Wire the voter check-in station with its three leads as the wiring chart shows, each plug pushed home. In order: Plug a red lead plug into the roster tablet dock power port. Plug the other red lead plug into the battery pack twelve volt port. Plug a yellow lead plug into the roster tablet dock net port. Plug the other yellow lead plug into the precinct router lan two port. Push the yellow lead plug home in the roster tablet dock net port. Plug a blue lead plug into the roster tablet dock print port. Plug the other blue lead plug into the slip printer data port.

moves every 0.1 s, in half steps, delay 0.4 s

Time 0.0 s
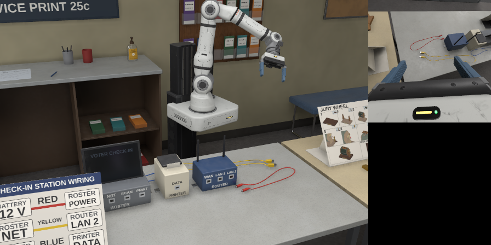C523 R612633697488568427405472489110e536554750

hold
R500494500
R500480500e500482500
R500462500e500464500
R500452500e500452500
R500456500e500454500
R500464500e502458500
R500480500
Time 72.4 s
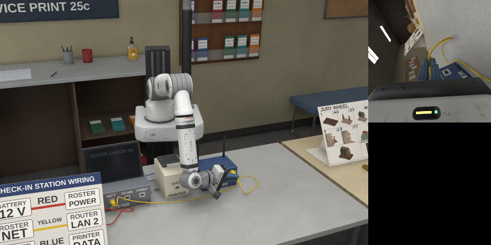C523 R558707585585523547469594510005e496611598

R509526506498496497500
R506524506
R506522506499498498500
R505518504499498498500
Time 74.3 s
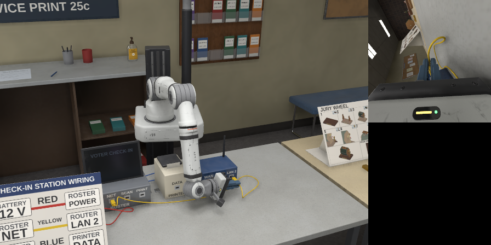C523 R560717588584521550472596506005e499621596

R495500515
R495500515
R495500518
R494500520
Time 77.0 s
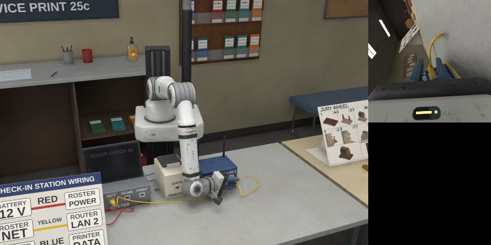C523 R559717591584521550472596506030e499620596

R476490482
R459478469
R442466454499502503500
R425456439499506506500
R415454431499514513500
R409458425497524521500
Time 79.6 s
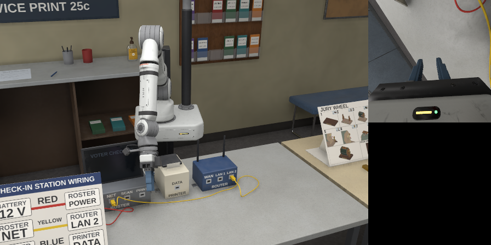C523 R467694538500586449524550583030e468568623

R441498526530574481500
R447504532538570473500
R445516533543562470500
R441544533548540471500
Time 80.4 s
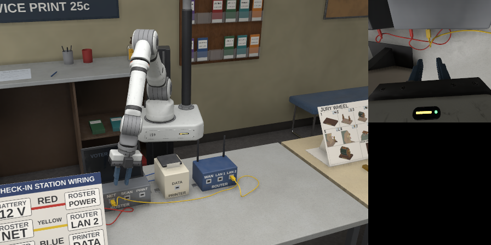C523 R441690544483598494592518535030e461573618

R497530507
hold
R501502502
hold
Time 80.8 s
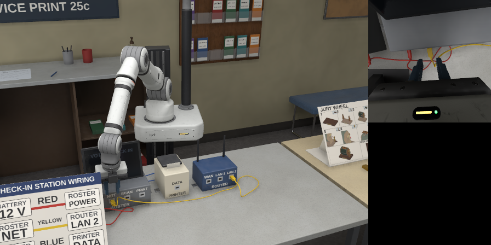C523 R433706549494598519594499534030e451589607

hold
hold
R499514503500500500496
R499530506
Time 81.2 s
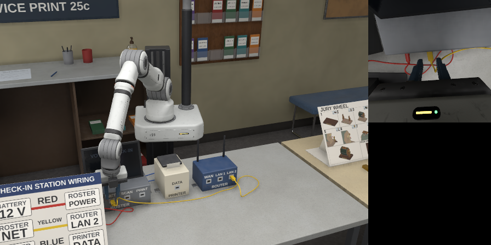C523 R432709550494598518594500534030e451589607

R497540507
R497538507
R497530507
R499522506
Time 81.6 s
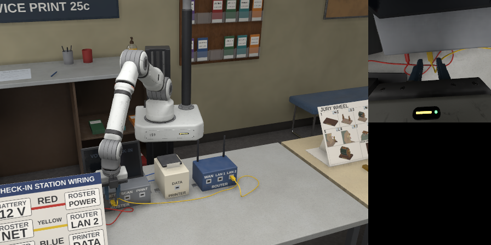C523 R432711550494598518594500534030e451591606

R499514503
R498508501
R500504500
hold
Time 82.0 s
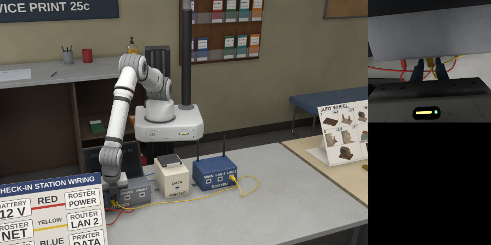C523 R432718551494598518594500534026e450594604

hold
hold
R498498501498500501474
hold
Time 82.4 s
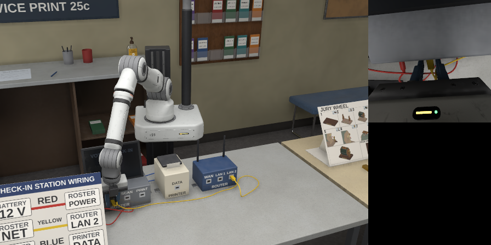C523 R432719552494598518594500534026e450595604

R500500500
hold
hold
hold
hold
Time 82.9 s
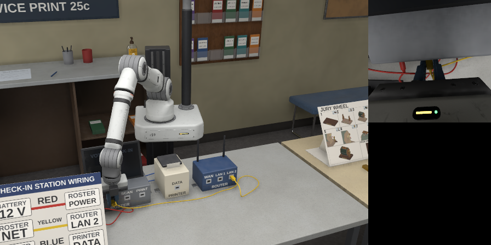C523 R431719552493598518594500534014e450594604

hold
R501500502
R499500506
R498500511
R495500515
R495500518502500499500
R494500520
R494500520
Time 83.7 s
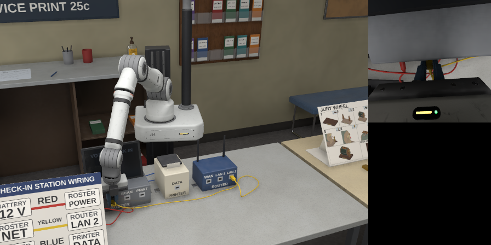C523 R431719552493598517594501534014e450594604

hold
hold
R498500511
R499500503
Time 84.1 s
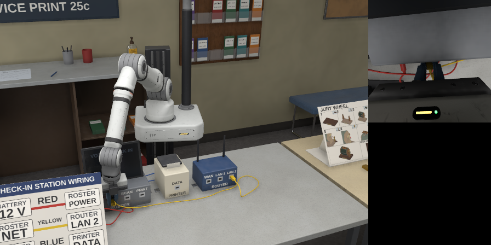C523 R431719552494599516594501534014e450593605

R500500500
R502500499
hold
hold
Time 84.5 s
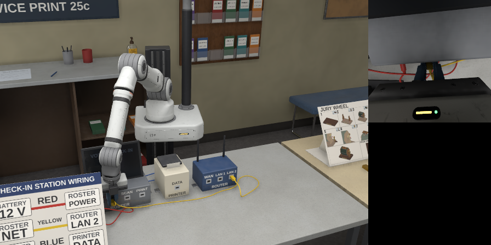C523 R431719552494598517594500534014e450593605

R502500499500500500516
hold
hold
hold
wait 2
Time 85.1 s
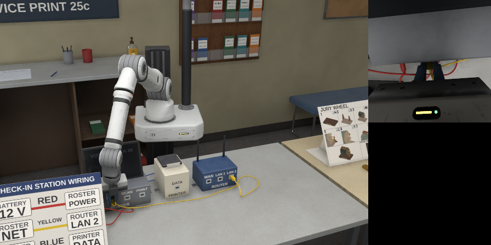C523 R431719552493598518594500534014e450594604

hold
hold
R499494498
R501486497
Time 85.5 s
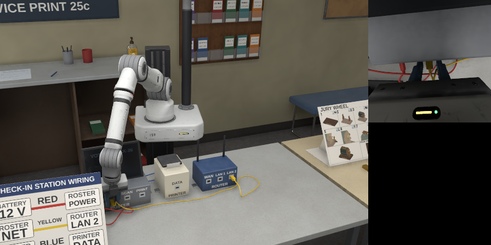C523 R431719552493598518594500534030e450594604

R503468493
R505448490
R505422485500502500500
R503400486497506499500
R501384494494514499500
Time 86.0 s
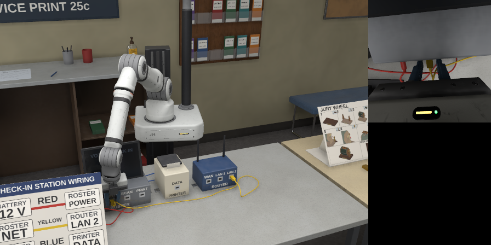C523 R432716551493598518594500534030e450593605

R497380507490522499500
R492384522487532499500
R484390539486540500500
R476400556483550499500
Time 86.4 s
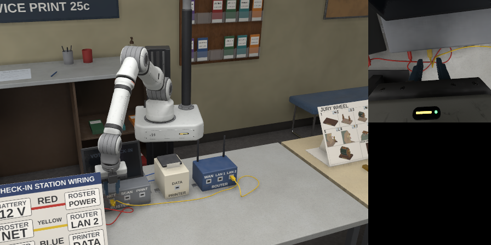C523 R432701549494598517595500532030e452586609

R469412570481558500500
R466428584481566500500
R462444593483570499500
R461462601486574500500
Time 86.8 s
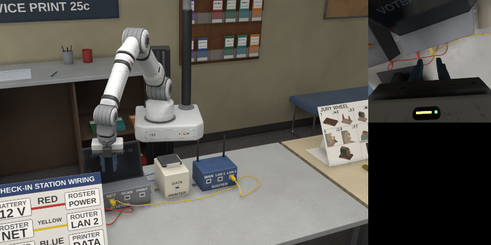C523 R430676556498600507600502504030e452567627

R458480608488576500500
R460496611492574503500
R460510611495572503500
R464526611498570504500
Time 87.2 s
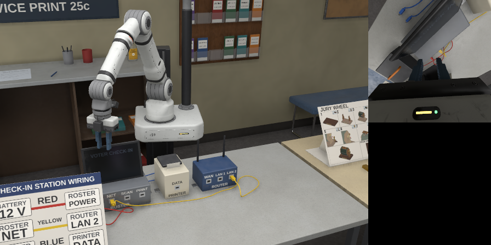C523 R422664574498600495590500457030e453553648

R466540610500568504500
R468552606506564506500
R472562601509560506500
R478580588512556504500
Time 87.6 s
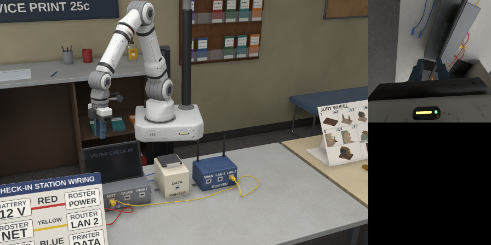C523 R414665596493599492557498418030e454548662

R486594571514550503500
R495606544514542500500
R506612513513534499500
R515614483511524498500
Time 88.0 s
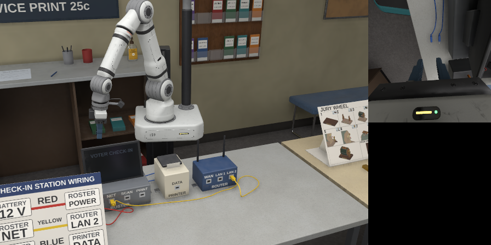C523 R409675614488599500523502403030e453547664

R521608458507514500500
R523594447504508500500
R521574448
R515552460
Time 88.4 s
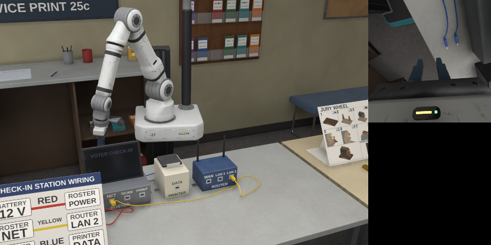C523 R408697621490599512495512401030e441555651

R509532473
R506516484
hold
hold
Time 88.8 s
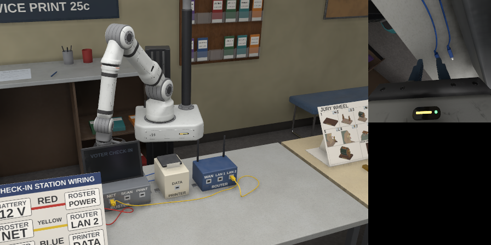C523 R413715611491598516490515402030e435571630

hold
hold
hold
R499514503500500500488
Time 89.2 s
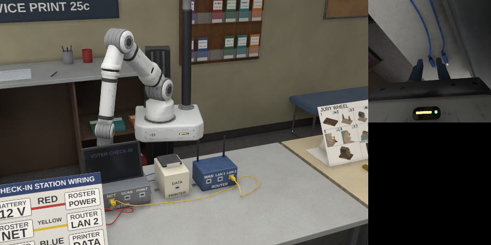C523 R414717609491598516490515402030e435572627

R500528504
R499538506
R498536504
R499532506
R499526506
R498520504
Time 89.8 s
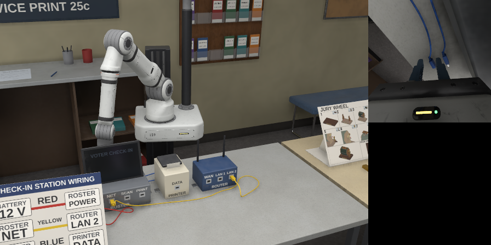C523 R414720609491598516490515402024e434574626

R499514503
R500508500
R501504502
hold
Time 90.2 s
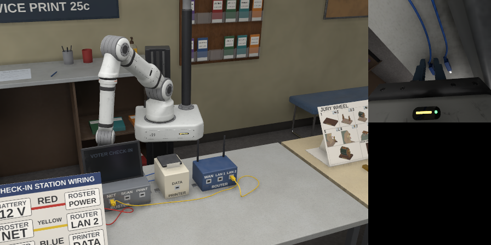C523 R413727610491598516490515402018e431579622

hold
hold
R500502500500500500482
hold
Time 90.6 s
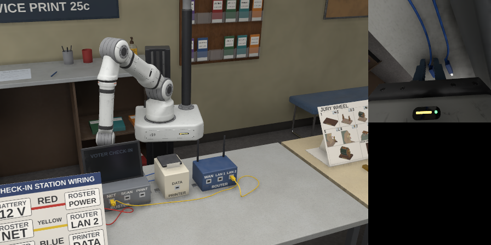C523 R413729611491598516490515402018e430581622

hold
hold
hold
hold
hold
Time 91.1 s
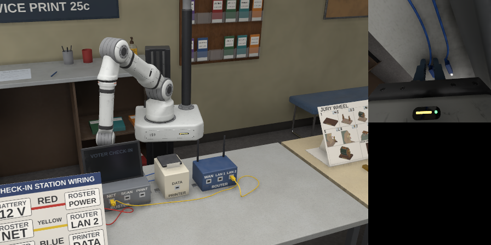C523 R413729610491598515490514402008e430581621

hold
R498490504
R497478507
R501452516
R511432524501498497500
R541420533501494490500
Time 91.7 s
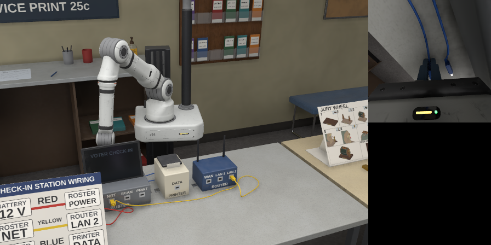C523 R413729611491598515490515402005e430581621

R570422538499492484500
R597430535499490479500
R609436529498490478500
R613438517493492478500
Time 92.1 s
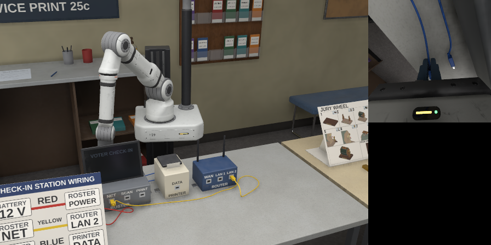C523 R414718614492598515491515401005e434570630

R612436504487496480500
R607432481479506482500
R600430459474522486500
R589438435469544489500
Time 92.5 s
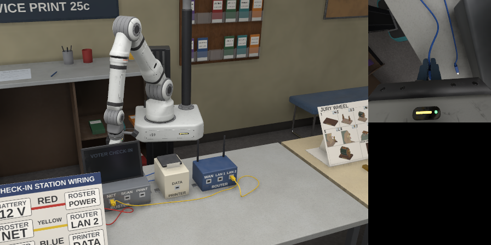C523 R433705621504599514500514401005e447557642

R579450420467562490500
R573466417471570488500
R568476425476570485500
R557488433482574488500
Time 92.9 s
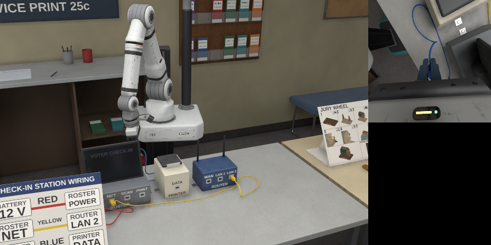C523 R454691616514599498492499400005e460549657

R541496438486576493500
R515498450488558500500
R490496466489536509500
R475492476490522514500
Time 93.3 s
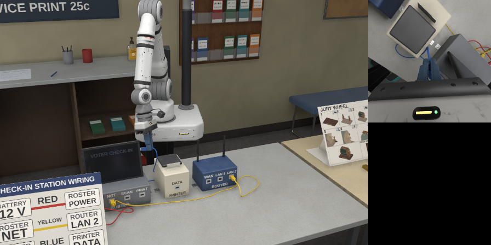C523 R468685602515595474447485416005e467547660

R475492476488518515500
R477494475488518515500
R480494472488520515500
R504500455485534510500
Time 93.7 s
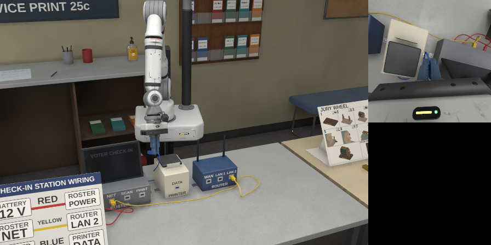C523 R470685593501593464422478441005e470548657

R536506434482550505500
R538516433485554514500
R515518450496550531500
R496516453501542549500
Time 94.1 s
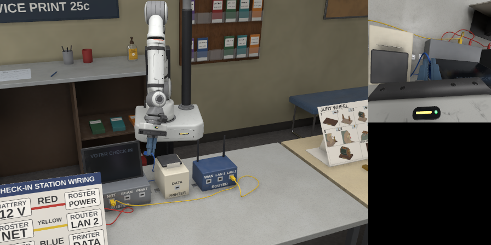C523 R466684589488590458418467453005e471548656

R494514439502536563500
R498512427502526570500
R496510424504518573500
R490510426504510573500
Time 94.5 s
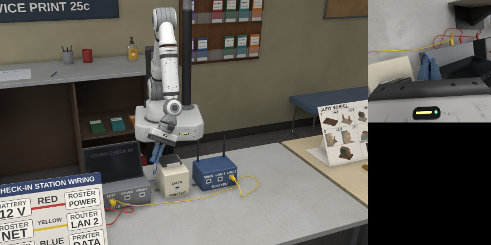C523 R470686577464583458412454485005e481555643

R484514427503504572500
R477520441501500554500
R469524463500498533500
R469518482500498514500
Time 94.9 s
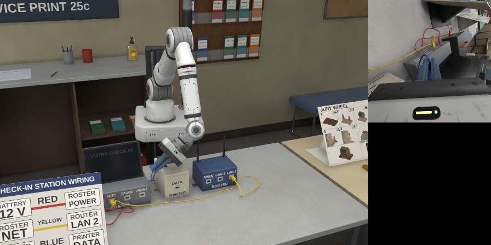C523 R469689562420553472445416499005e500580617

R477514494
R487508499
hold
hold
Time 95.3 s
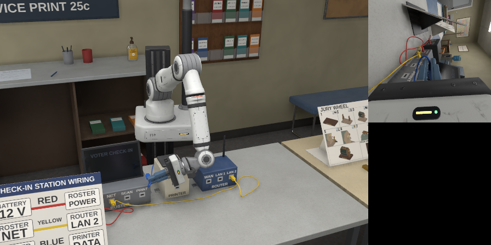C523 R466693552407526474473404498005e504595608

hold
R507514500
R513532501501502497500
R517546501502502496500
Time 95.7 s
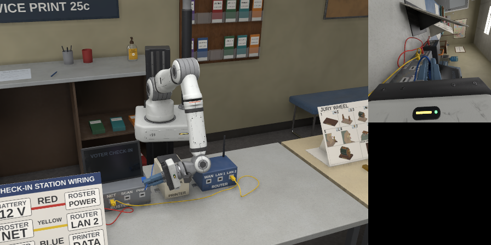C523 R463695551407524473475403498005e502597606

R513550501503502493500
R507552503503502493500
R499554503503502493500
R492552503
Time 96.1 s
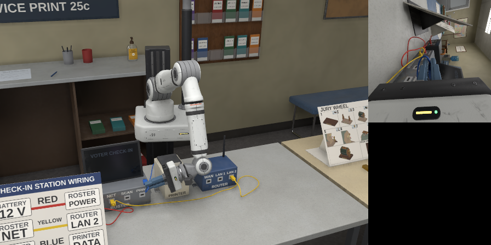C523 R464699551407525474475403498005e503600605

R487544501501500497500
R483538504
R482532505
R483524506
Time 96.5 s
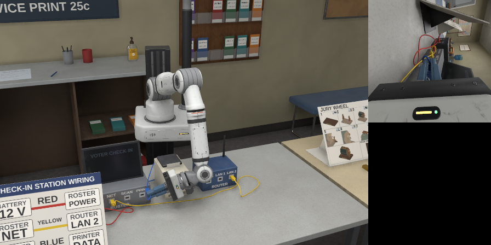C523 R465709552407529476471404496005e505607602

R486514504
hold
hold
hold
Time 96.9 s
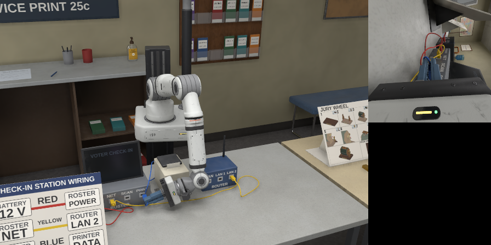C523 R462717552408530476470405496005e504613600

hold
R499500503
R499500506
R498500508
R497498509
R495498510
